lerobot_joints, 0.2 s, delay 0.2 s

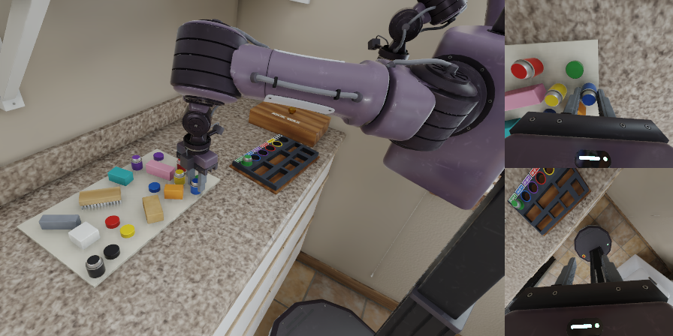R joints 151 31 -111 143 -54 41 -131, 268 -78 291, 0 0 -100, -39 -92 0, 48. L joints 98 50 -125 89 -61 5 49, 500 321 39, 0 0 -100, -98 -18 0, 31. Torso joints 867. Base. Camera -37 670 577, 56 -59 -59, -65 -75 13
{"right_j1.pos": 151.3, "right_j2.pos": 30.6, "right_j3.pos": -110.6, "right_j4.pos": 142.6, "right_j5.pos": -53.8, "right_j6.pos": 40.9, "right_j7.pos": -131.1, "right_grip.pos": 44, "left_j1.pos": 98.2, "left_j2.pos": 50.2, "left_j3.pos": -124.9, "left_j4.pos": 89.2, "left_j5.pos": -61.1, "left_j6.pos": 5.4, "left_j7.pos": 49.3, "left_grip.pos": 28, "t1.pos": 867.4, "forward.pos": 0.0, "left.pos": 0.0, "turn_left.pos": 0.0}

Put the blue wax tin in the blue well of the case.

{"right_j1.pos": 151.3, "right_j2.pos": 30.6, "right_j3.pos": -110.5, "right_j4.pos": 142.6, "right_j5.pos": -53.8, "right_j6.pos": 40.9, "right_j7.pos": -131.0, "right_grip.pos": 44, "left_j1.pos": 99.5, "left_j2.pos": 50.7, "left_j3.pos": -124.5, "left_j4.pos": 89.9, "left_j5.pos": -62.7, "left_j6.pos": 5.9, "left_j7.pos": 49.3, "left_grip.pos": 0, "t1.pos": 867.5, "forward.pos": 0.0, "left.pos": 0.0, "turn_left.pos": 0.0}
